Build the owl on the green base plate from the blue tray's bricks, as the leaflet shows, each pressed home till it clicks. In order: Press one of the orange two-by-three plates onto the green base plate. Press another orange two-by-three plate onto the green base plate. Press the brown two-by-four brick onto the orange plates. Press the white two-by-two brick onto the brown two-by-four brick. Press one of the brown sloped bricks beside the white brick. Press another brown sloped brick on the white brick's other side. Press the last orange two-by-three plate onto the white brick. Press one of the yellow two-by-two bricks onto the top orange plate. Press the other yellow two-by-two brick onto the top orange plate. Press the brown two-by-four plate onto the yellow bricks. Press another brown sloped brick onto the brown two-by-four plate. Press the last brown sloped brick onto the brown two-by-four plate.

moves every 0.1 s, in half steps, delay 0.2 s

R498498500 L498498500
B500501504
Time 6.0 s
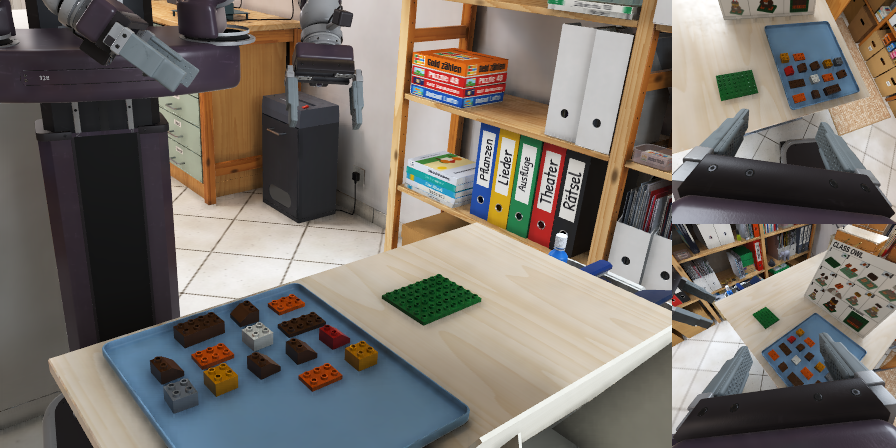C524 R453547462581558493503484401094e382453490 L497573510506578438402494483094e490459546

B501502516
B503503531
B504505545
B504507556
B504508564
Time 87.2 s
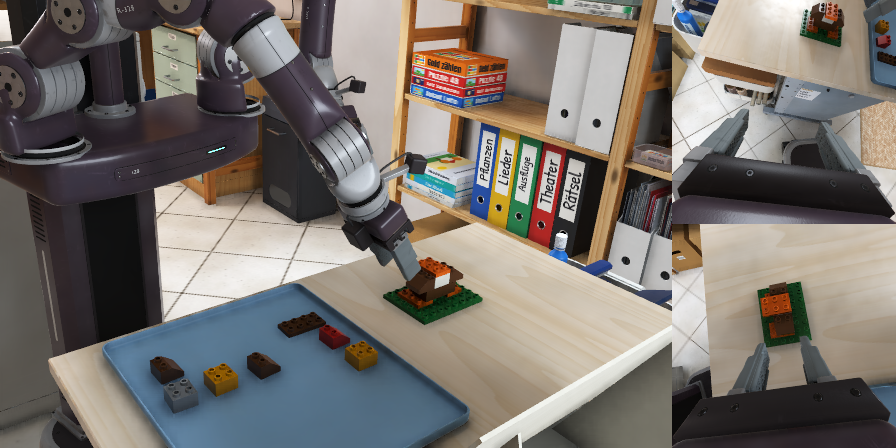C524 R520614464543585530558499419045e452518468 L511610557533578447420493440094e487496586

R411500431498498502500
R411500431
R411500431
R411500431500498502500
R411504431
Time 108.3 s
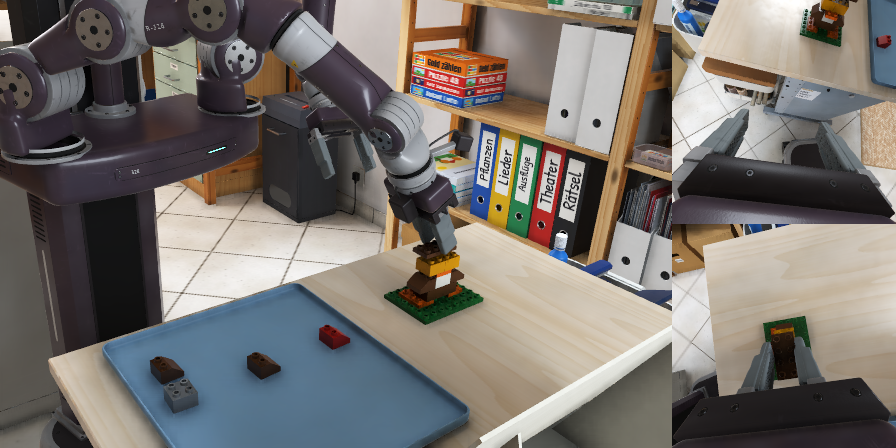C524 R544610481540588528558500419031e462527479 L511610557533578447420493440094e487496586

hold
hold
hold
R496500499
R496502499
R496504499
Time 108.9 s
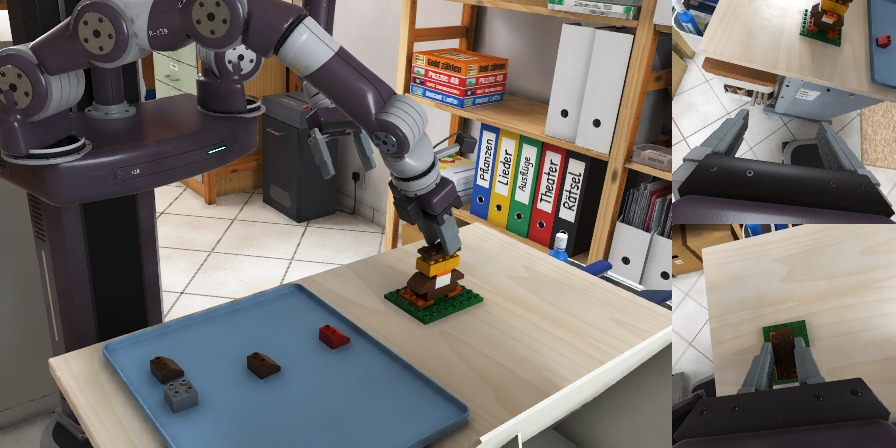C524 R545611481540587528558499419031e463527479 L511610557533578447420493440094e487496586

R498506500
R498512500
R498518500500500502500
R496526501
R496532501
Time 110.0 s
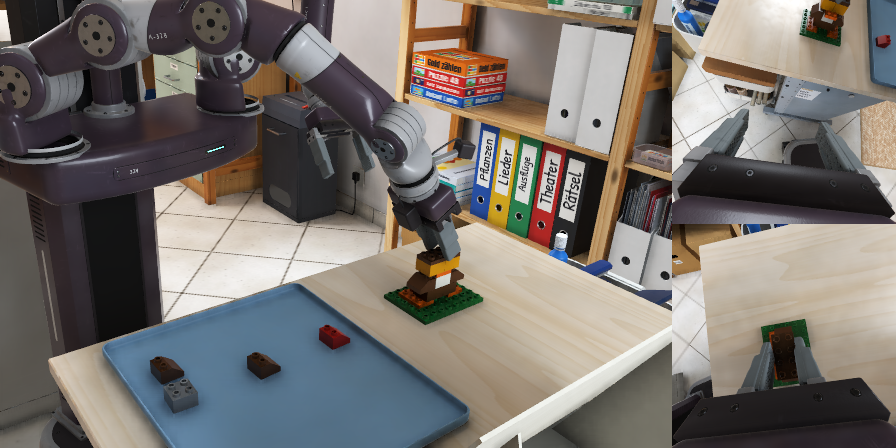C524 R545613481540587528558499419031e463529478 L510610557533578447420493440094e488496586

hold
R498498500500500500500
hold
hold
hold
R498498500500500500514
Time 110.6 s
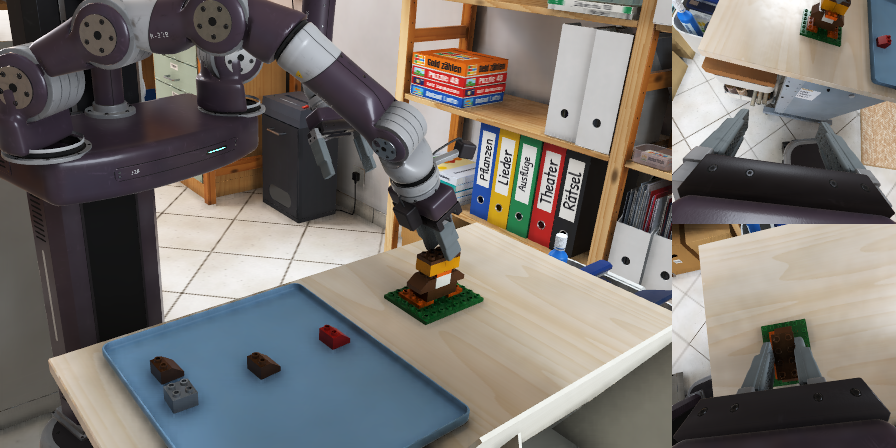C524 R545613481540587528558499419031e463529478 L511610557533578447420493440094e487496586

hold
R496496499
R479488491
R459478477
R435478464
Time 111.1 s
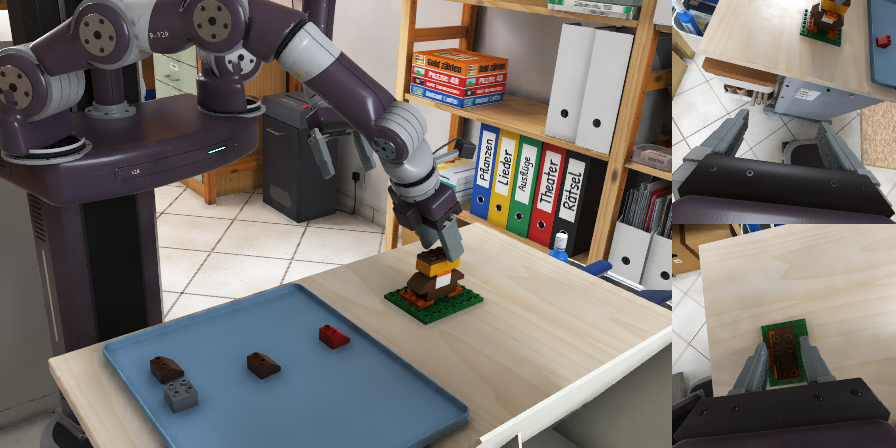C524 R542611480540587528558499419045e462527478 L511610557533578447420493440094e487496586

R416484454
R405488448500500502500
R403492448
R407496449500506502500
R413500453500516502500
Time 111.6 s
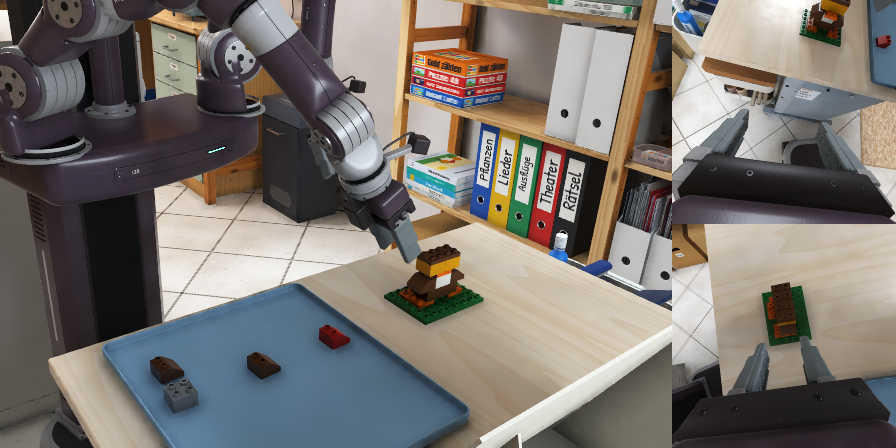C524 R522608468541587528558499418045e450513471 L511610557533578447420493440094e487496586

R428500459500532502500
R443498465500548502500
R452500468500558502500
R454500472500560502500
R456500471500560502500
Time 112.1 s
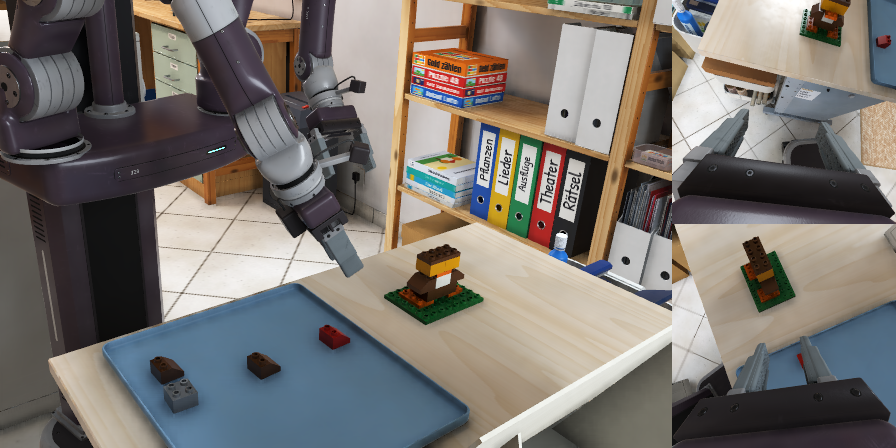C524 R504608457548587513526500404045e438504470 L511610557533578447420493440094e488496586

R456500471498560502500
R456498473498558502500
R457498475500558502500
R459500475500560502500
R458500473498560500500
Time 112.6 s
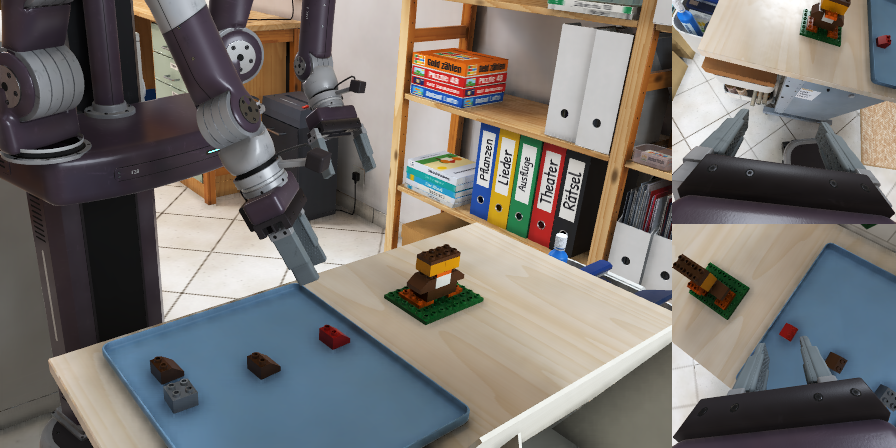C524 R493608450547587486471500404045e430501476 L511610557533578447420493440094e488496586

R458500473498560500500
R457500477500560502500
R457500477500560502500
R459502477498560502500
R459502477498560500500
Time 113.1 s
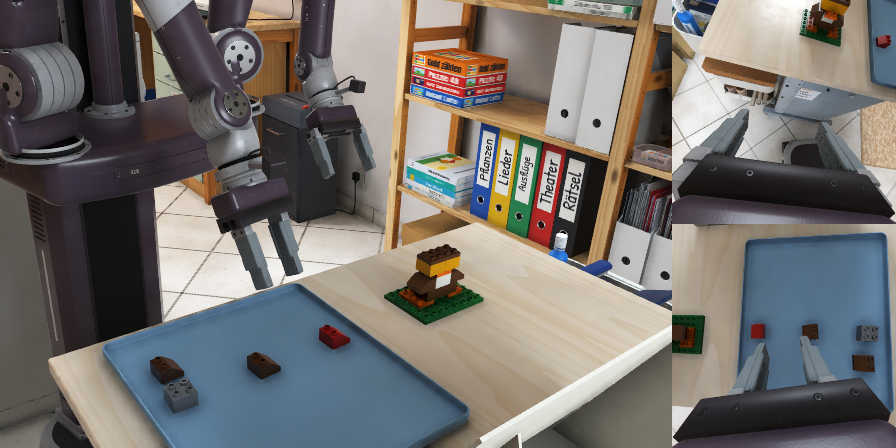C524 R482608443532587463424501435045e425502481 L510610557533578447420493440094e488496586

R457502477500560500500
R457504479500560500500
R457506479500560502500
R455508479500560502500
R455510479500560500500
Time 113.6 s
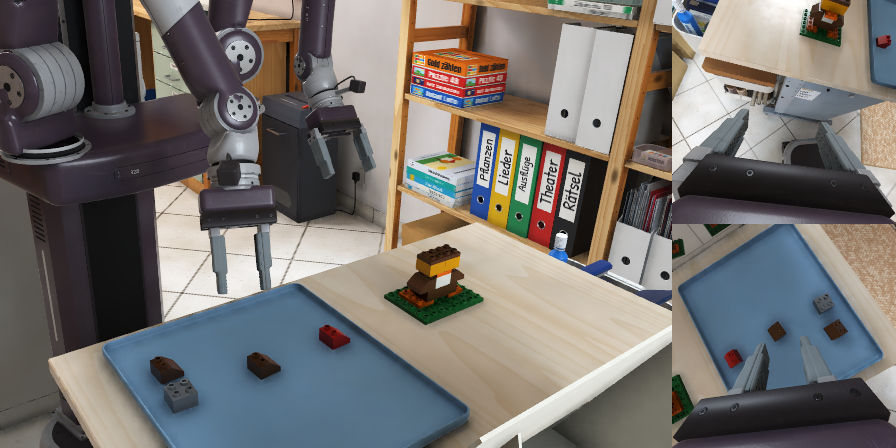C524 R469610436504588452400500492045e428504480 L510610557533578447420493440094e488496586

R457512481498558500500
R455514481498558502500
R455516481500558500500
R458520483500558500500
R458526485500558500500
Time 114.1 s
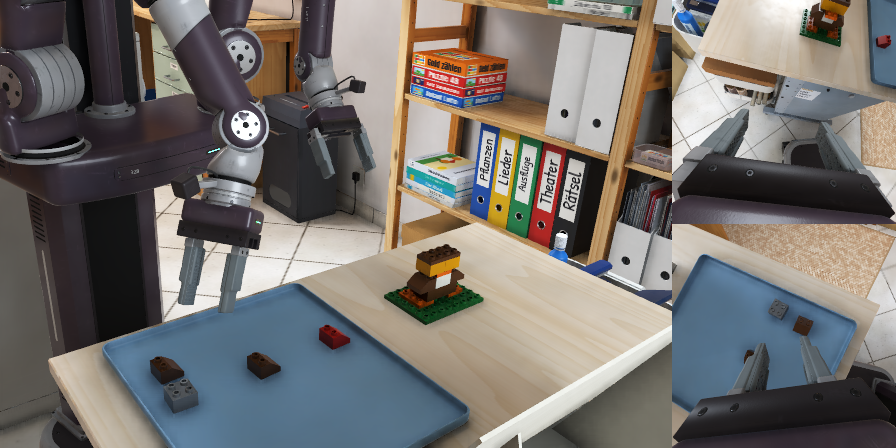C524 R459613431481588456409501542045e432508475 L511610557533578447420493440094e488496586

R460532485500558500500
R464534486500544500500
R470536488500528500500
R481524494500514500500
R492508499
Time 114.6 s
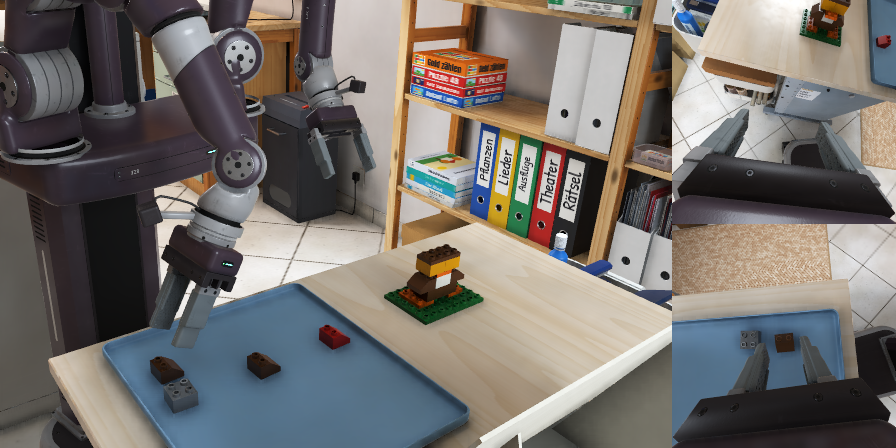C524 R449622427463588470437500577045e436516467 L511610557533578447420493440094e488496586

R498500500
hold
hold
R500512498
R501530494502500498500
R501534496
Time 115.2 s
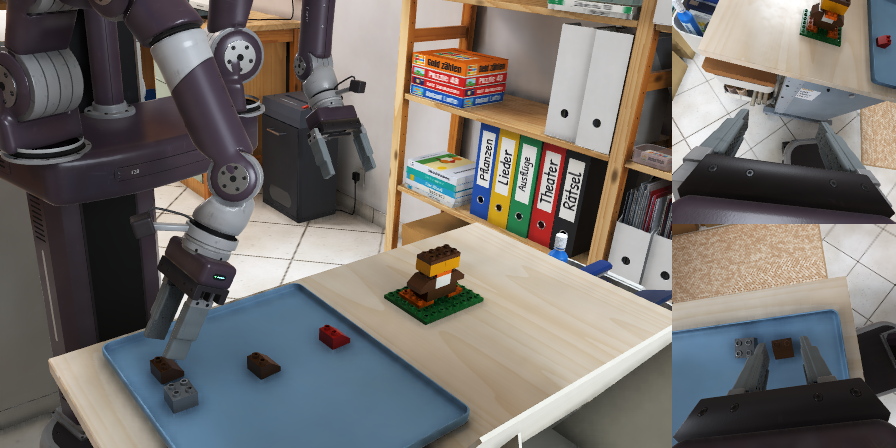C524 R448624427463588470438500578045e436518466 L511610557533578447420493440094e488496586

R500526498
R498514500
hold
hold
R500498500500500498460
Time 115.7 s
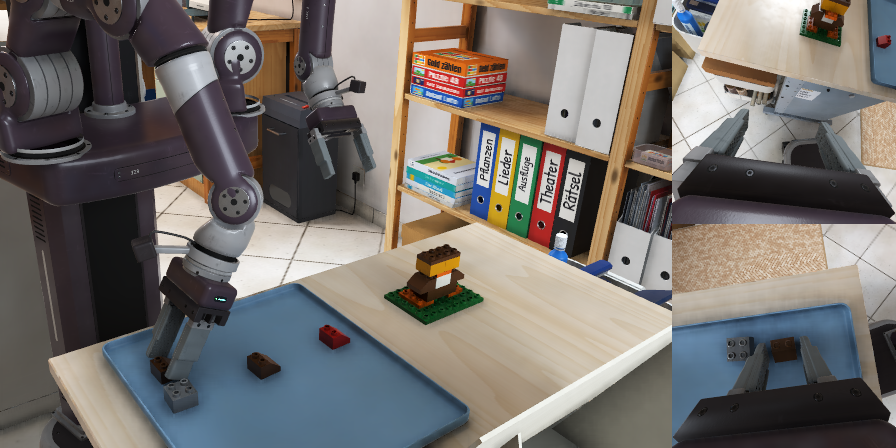C524 R449631426463588471438500579045e438523464 L511610557533578447420493440094e488496586

R500500500500500500460
R498500500500500500464
hold
hold
hold
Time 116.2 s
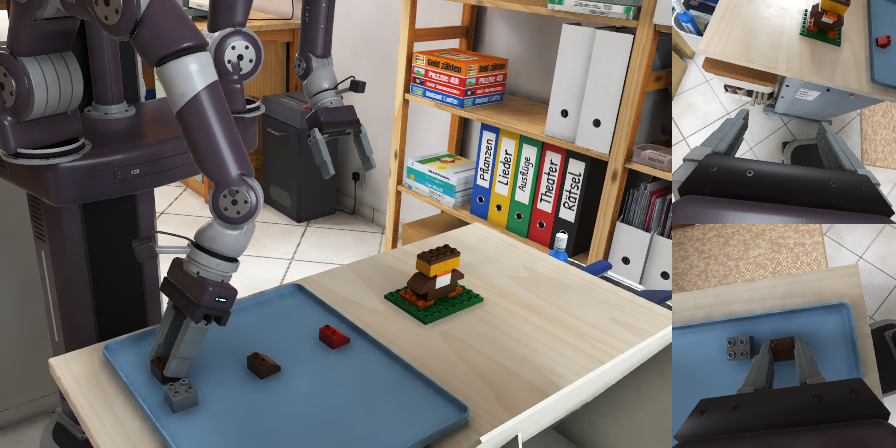C524 R449631426464588471438501579031e438523464 L511610557533578447420493440094e488496586

R500470500500494500500
R504442501498486502500
R517426508497470504500
R530424512495452507500
R543434519493444507500
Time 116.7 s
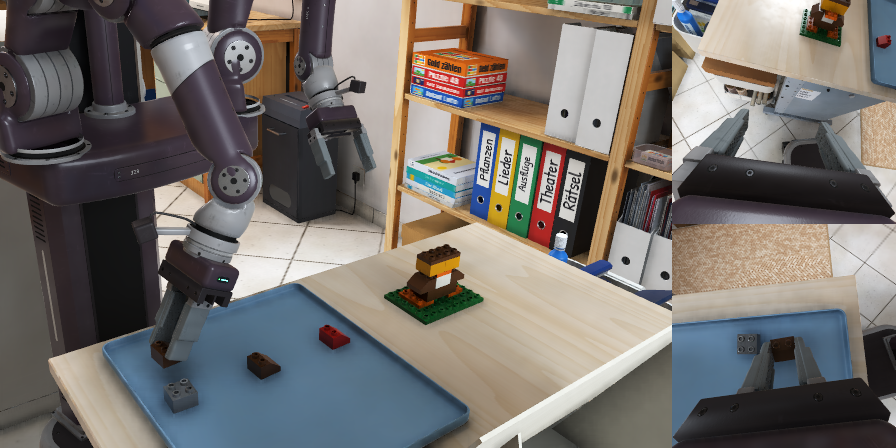C524 R452618427468587463425501566031e435515469 L511610557533578447420493440094e488496586

R552448526493444505500
R558462529492444503500
R562474530494444503500
R565482532494444503500
R565488532494444501500
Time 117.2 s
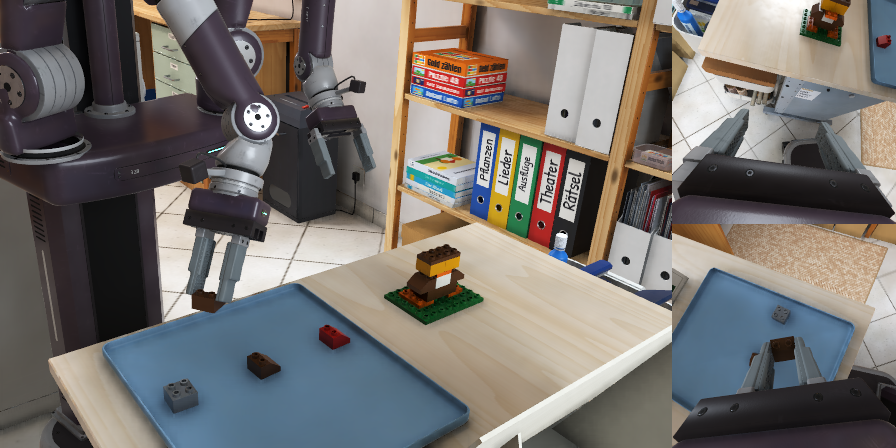C524 R468607435490583445402500518031e432506481 L511610557533578447420493440094e488496586

R563494532496442499500
R561498533498442496500
R561498533498442496500
R561498533498442498500
R561500533500442498500
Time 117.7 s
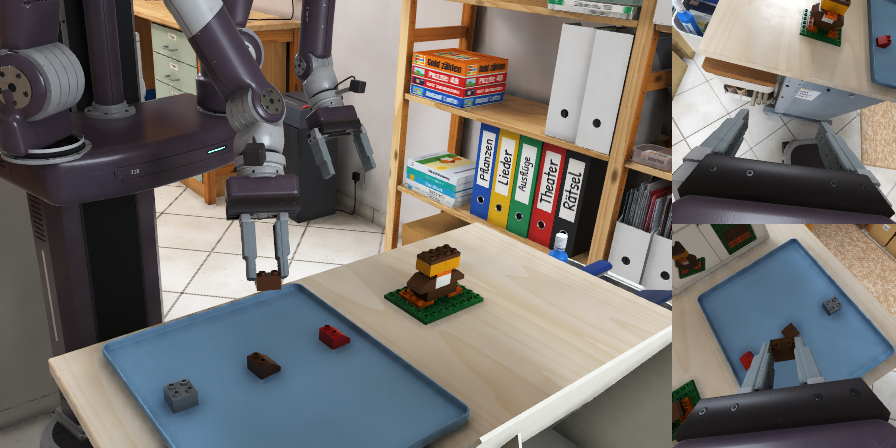C524 R484606443518580443405500469031e431506486 L511610557533578447420493440094e488496586

R561500533500442498500
R559498533502442498500
R559498533504442499500
R559498535504442501500
R559498535502444502500
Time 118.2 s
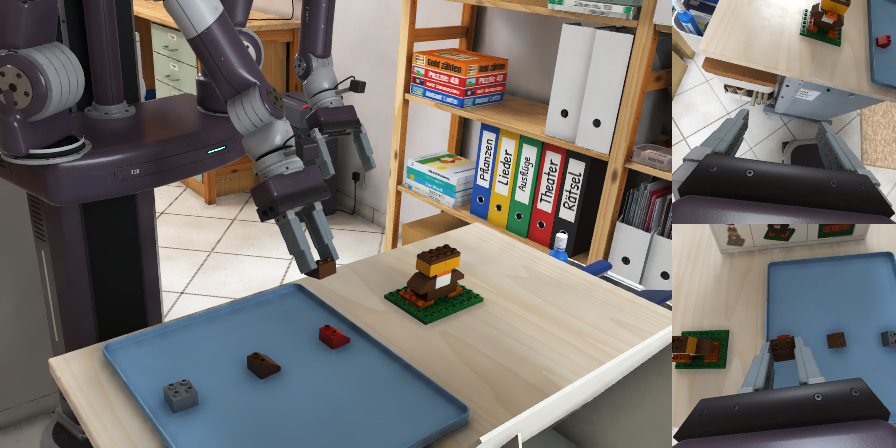C524 R500606453545580461436499423031e431507486 L510610557533578447420493440094e488496586

R561498535502444502500
R561498535504442501500
R561498537504442503500
R561498539503442506500
R563500538503442506500
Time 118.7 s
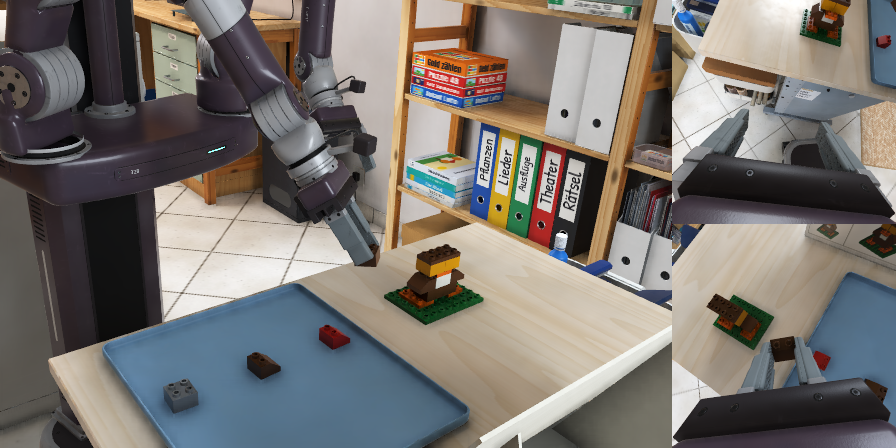C524 R519606465555583494491499400031e441507481 L511610557533578447420494440094e487496586

R564500540503444506500
R566498540501444506500
R566500540499444506500
R562502541499448506500
R557504537499456504500
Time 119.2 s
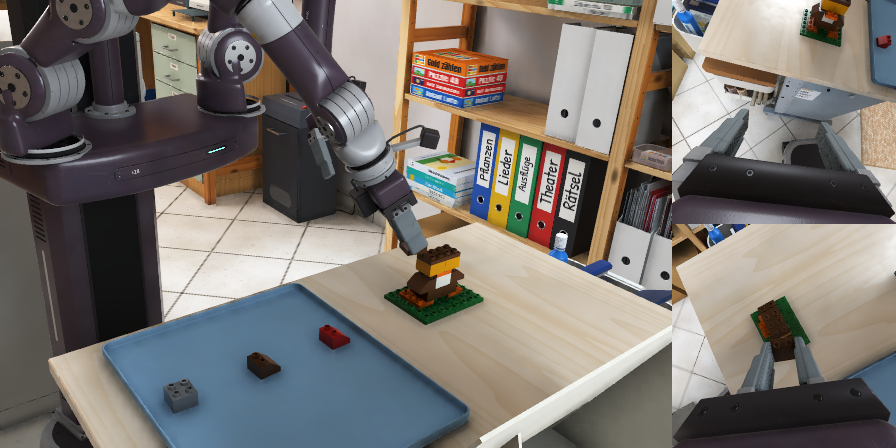C524 R535607476545587519539499408031e456515478 L511610557533578447420493440094e487496586

R544508527498474502500
R528510517
R515504508
R504500501502500498500
hold
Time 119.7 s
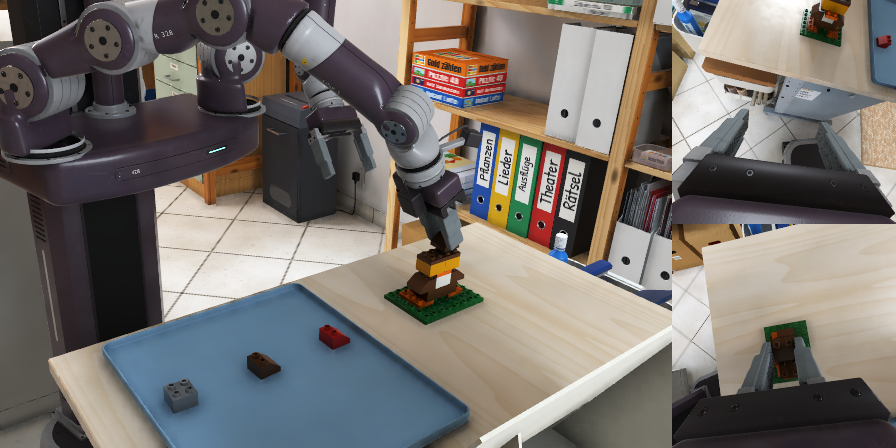C524 R546609483537589526558500419031e464527480 L511610557533578447420493440094e487496586

hold
hold
hold
R498502498
R498504498
R496506499
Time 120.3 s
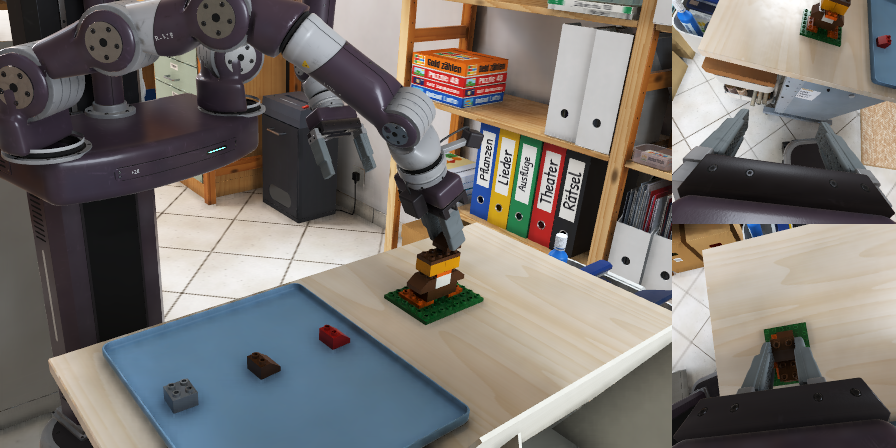C524 R546609482538589527558500419031e464528479 L511610557533578447420493440094e487496586

R496510499
R496518499
R496530499
R496536499
R496538499
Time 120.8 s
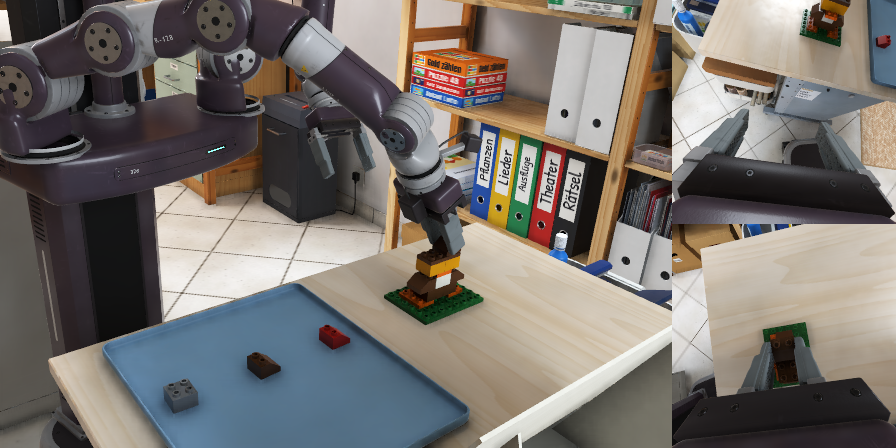C524 R546611482539588527558500419031e464529479 L510610557533578447420494440094e488496586

R496536499499500504500
R496522499
R496510501
R496506501498500502500
hold
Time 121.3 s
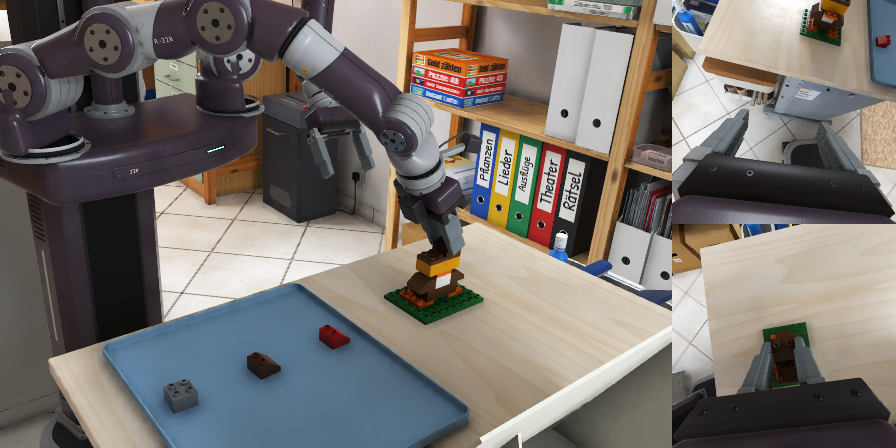C524 R546611482538588527558500419031e464529479 L510610557533578447420493440094e488496586

hold
hold
R498498500500500500500
hold
hold
hold
